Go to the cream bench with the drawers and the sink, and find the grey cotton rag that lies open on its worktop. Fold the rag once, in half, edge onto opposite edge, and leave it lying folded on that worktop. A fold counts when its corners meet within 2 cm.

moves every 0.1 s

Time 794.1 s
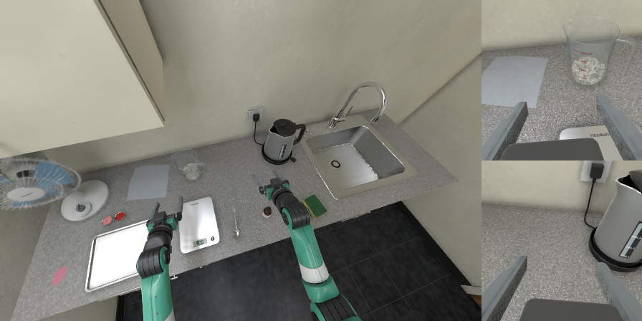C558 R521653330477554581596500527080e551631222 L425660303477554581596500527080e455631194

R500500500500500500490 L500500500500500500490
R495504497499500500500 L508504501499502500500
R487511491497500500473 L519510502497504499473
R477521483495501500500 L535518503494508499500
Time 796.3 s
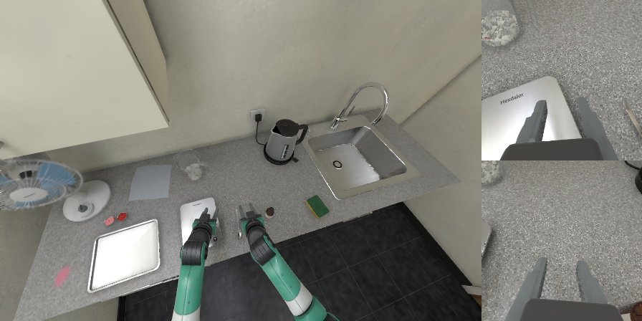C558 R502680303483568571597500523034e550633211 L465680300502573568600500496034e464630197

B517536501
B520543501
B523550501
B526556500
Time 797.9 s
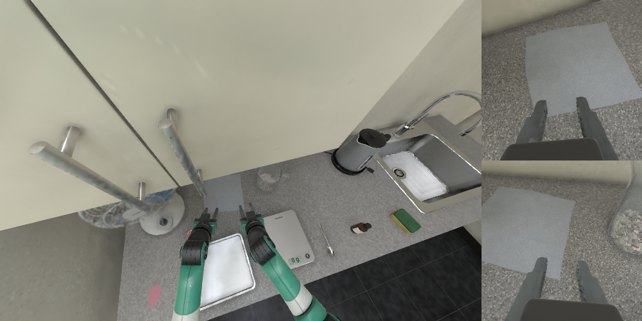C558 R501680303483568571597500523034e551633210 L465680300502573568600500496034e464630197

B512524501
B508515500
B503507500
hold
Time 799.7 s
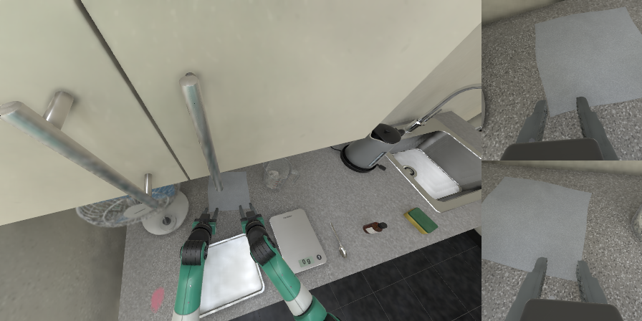C558 R502680303483568571597500523034e549633211 L465680300503573568600500496034e462630197

hold
hold
R501512510494500498500 L501512512498500500500
R502523518490500497500 L502522522497501500500
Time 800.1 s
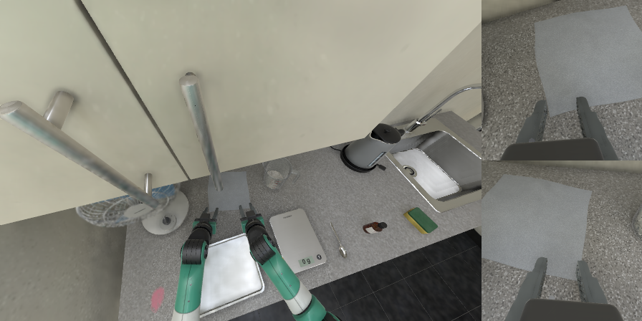C558 R502682304483570569597500523034e548633211 L465682301503574567600500496034e462630198

R502527519489500497500 L502527523
R501525513 L501524515498500500500
R501520503 L500520504
R500516500499500500493 L500516500499500500493
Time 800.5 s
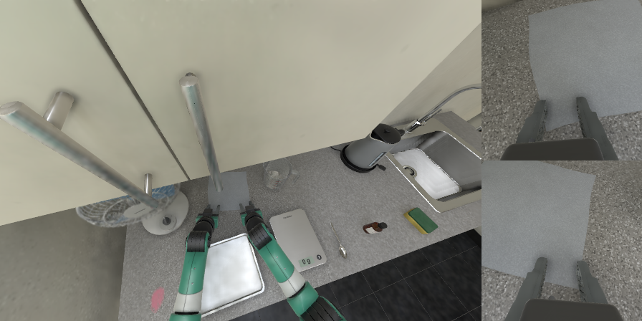C558 R502689308485575564597500523034e544631219 L465689306503575566600500496034e462626206

R498510500 L502510500
R496506499500500500491 L504506499500500500487
R495505496 L506506497499500500500
R495505495499500500490 L507506496499500500490
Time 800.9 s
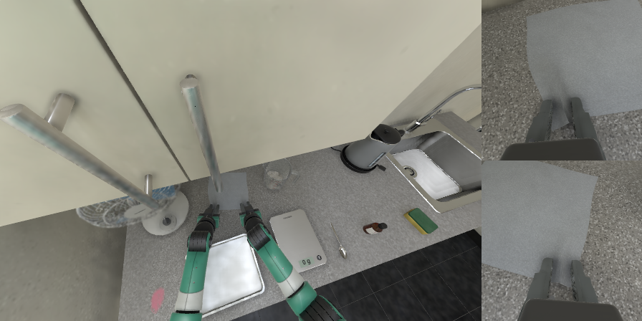C557 R501690309484575565597500523014e544630219 L466690307503575567600500496014e463626207

R494505495499500500490 L508506496498500500490
R495505495499500499494 L508506496498500500494
R495505495499500499495 L508506496498500500495
R496505496498500499495 L506506496
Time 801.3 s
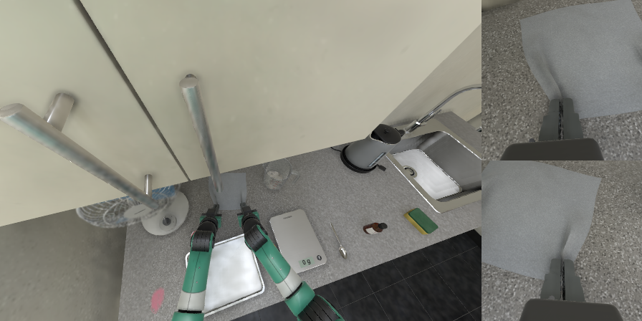C557 R499690308485574565597500523002e543630219 L468690307502575567600500496002e464626207

R497505496 L505506495499500500495
hold
hold
R500505496499500500500
hold
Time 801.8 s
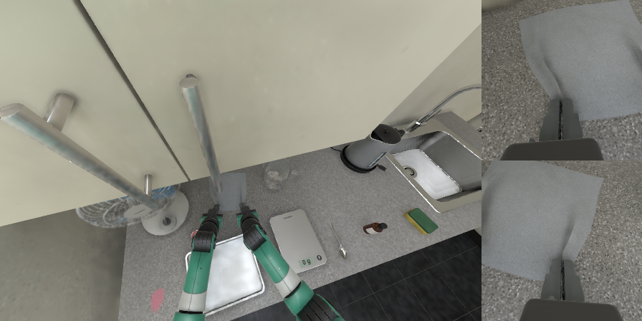C557 R498690308485575564597500523002e542630220 L469690307502574567600501496002e464626207

hold
hold
hold
R501496495 L501497495
R501485492500500500500 L501486492500500499500
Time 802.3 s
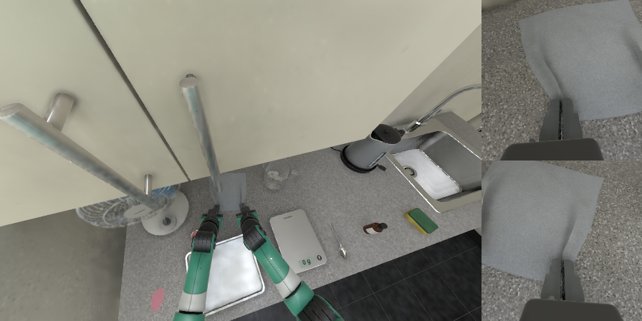C558 R498690307485575564597500523002e542630220 L469690306502575566600500496002e464626206

R501469485507500502500 L501470486506500499500
R501453480515500504500 L501453480515500499500
R503445473520500505500 L502445473520500499500
R504440470523500506500 L503440469524500499500
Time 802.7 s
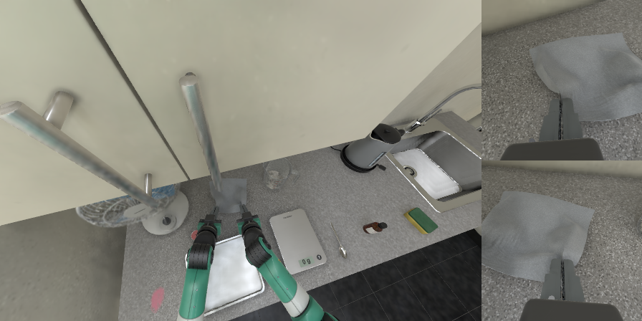C558 R498677301482565574597500524002e547633211 L470677300503565576600500496002e463631195

R504436471524500506500 L503436471525500499500
R503434473524500506500 L503434473525500499500
R503435477523500506500 L502435476524500500500
R502441482521500505500 L502440481521500500500
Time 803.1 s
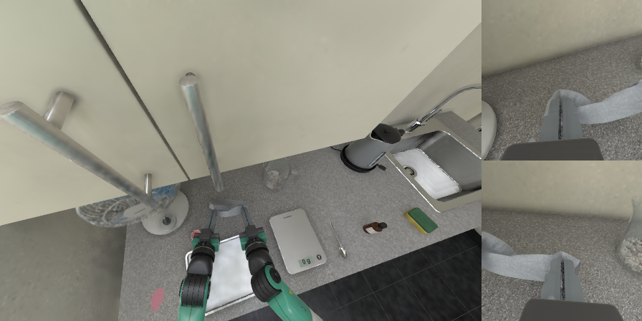C558 R499657293479544587597500524002e557635200 L470657292504544590600500496002e462634177

R501459494 L501459493
R499480509505500501500 L499480508505500500500
R497504529495500499500 L497504529495500500500
R495520546488500497500 L495520547488500500500
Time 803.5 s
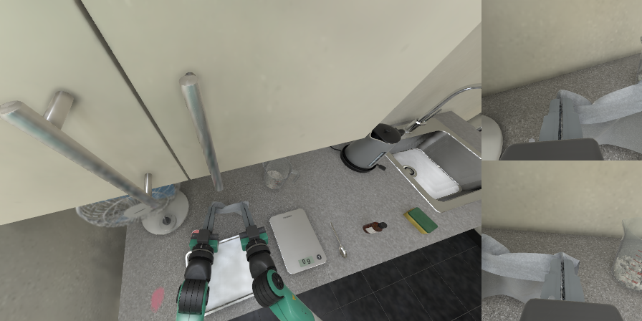C558 R499651296478540589597500524002e558635199 L470651295504539592600500496002e462635175

R494528559485500496500 L494528560484500500500
R493529566483500496500 L493529566483500501500
R493527569482500496500 L493528568482500501500
R493527566482500496500 L494527566481500501500
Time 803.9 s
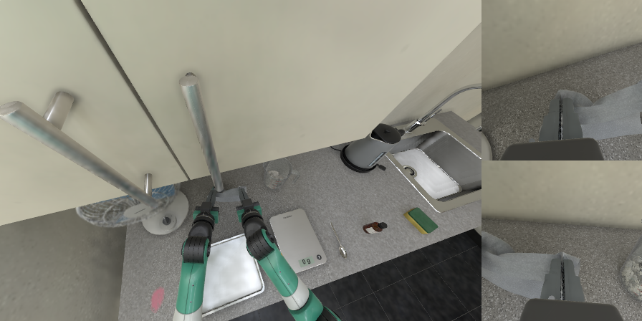C558 R497660316481555581597500523002e546632214 L468660315503555584600500496002e463630199

R495531551482500496500 L495531550481500500500
R498536530483500496500 L496536529482500500500
R501540500486500497500 L499540499485500500500
R503540477489500497500 L502540477489500500500
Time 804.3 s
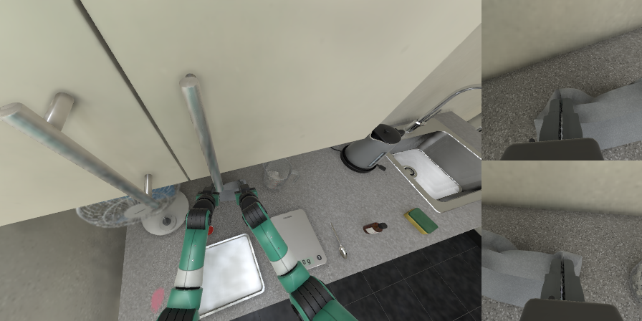C558 R496671325483569571597500523002e538625230 L467671324503569572600500496002e463619218

R504537461 L504537461
R504532457 L505532457
R503522467 L504522467
R502512481 L502512480
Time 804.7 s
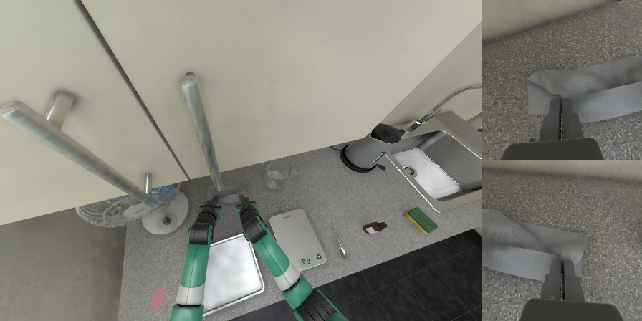C558 R497680313484572568597500523002e541629223 L469680312503572570600500496002e464624210

L501504493
hold
hold
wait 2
R497506506497502500500 L497506507497502501500
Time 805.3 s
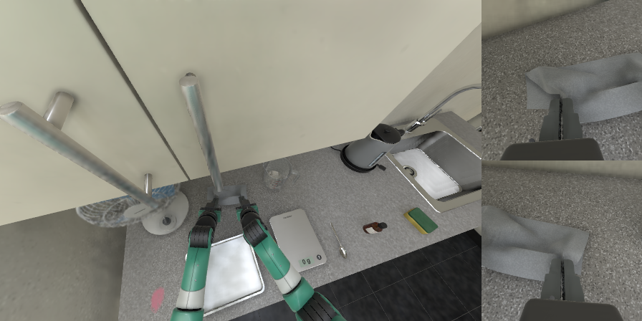C558 R497681313484572568597500523002e542629221 L469681311503572570600500496002e464625208

R494511512495504499500 L494511515494505501500
R492516518495506499500 L492516522494507501500
R491517519496507499500 L491517523496507500500
R493518514498506500500 L493517517498506500500
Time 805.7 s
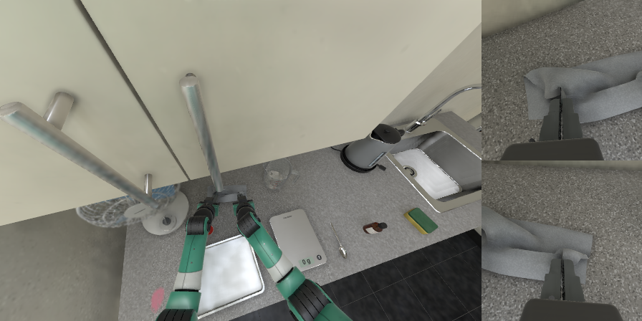C558 R495686318489575565598500517002e537626228 L467686317507575565599500489002e462619218

R495516510500504500500 L494515511
R498514505503503501500 L497513505503502499500
R499511502505501501500 L498511502505501499500
R500507500 L499508500505500499500
